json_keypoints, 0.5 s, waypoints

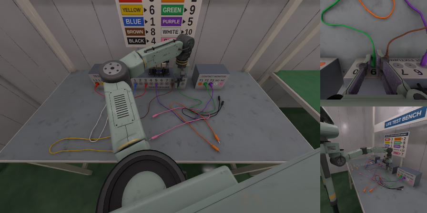R 713 -304 66, -2 1 -100, 31 95 1, 11. Base. Head -18 52. Camera 227 -23 527, 59 -19 -79, -31 -95 0
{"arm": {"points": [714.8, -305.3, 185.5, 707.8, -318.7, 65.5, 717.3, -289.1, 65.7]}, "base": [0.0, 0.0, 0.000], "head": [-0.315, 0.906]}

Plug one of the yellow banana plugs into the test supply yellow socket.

{"arm": {"points": [715.2, -305.6, 184.0, 705.6, -324.5, 64.0, 718.9, -283.3, 64.2]}, "base": [-0.5, -0.1, 0.000]}
